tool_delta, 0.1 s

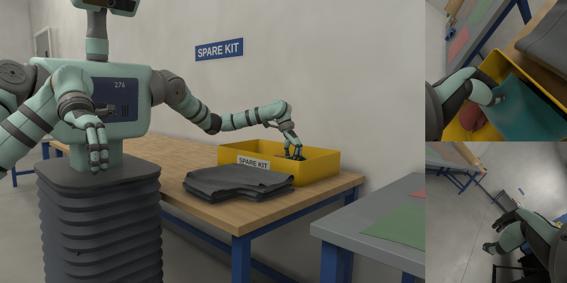R -199 128 519, 17 95 -26, 51 -31 -80, 37, tips 13 14 104, 17 64 105, 3 64 105. L 306 265 1191, -10 98 16, -65 -18 73, 2, tips 13 -31 104, 17 -46 105, 3 -46 105. Base. Camera 349, 0 16 99, 100 0 0

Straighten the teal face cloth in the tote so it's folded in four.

R500500500500500500501t500500500i500500500m500501500 L499513491503500500498t501484494i500510496m501506497 B500500500
